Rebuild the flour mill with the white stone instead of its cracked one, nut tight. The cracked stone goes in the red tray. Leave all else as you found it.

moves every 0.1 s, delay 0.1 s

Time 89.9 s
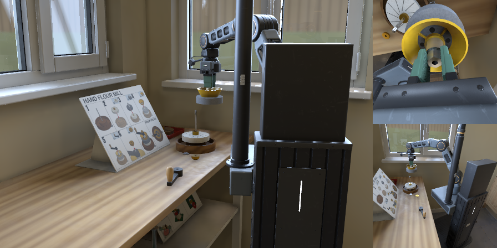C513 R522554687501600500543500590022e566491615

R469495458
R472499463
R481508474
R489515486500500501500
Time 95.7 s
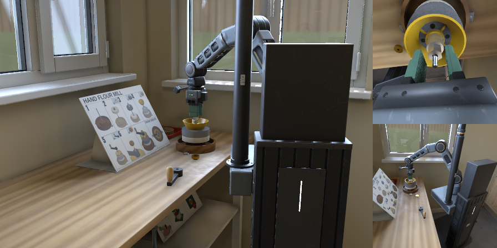C513 R510581670500600500541500591036e559492612

R494470471
R491483455500498500514
R489496448500492500500
R489506447500484500500
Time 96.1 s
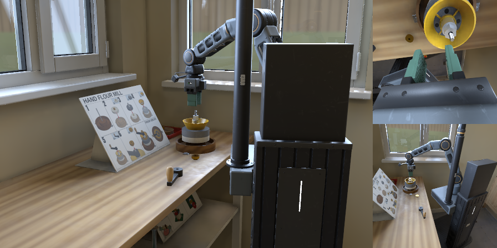C513 R507570657500600501539499592036e564486601

R489514447499475500500
R490518447499468500500
R490519448499464500500
R490519449500462500500
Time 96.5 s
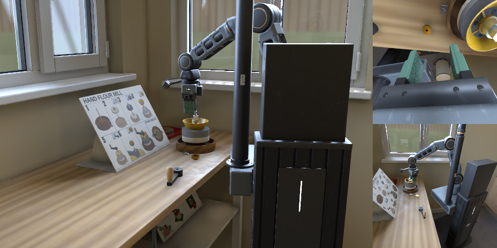C513 R502576635500600500502500600050e564484593

R489520449500461500500
R489520449499461500500
R490521449499460500500
R490520449499460500500
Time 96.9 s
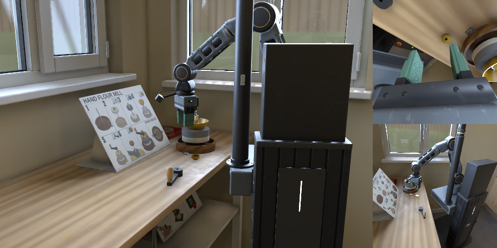C513 R497584613500600500448500585050e561485588

R490520449500460500500
R489522450500461500500
R490525454499465500500
R492527464499472501500
